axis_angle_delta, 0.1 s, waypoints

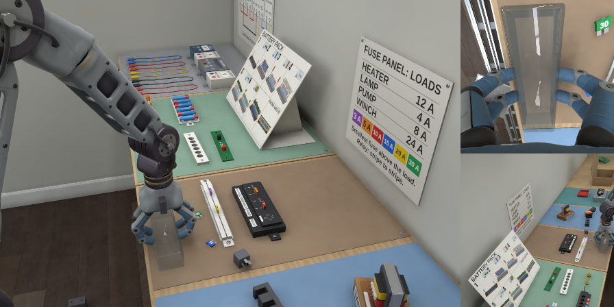R 681 -167 22, 1 0 -100, 48 -88 1, 51, tips 18 -34 138, 18 33 133, -18 33 133, -18 -34 134. Base. Camera 13 -491 681, 83 21 -52, 24 -97 -1

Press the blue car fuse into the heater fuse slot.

position: 0.0 0.0 -0.2; rotation: 0.38 0.91 -0.18 0.1; gripper: 4.1; thumb: 0.0 0.2 0.0; index: 0.0 -0.3 0.0; middle: 0.0 -0.3 0.0; ring: 0.0 0.3 0.0
base: 0.0 0.0 -0.1
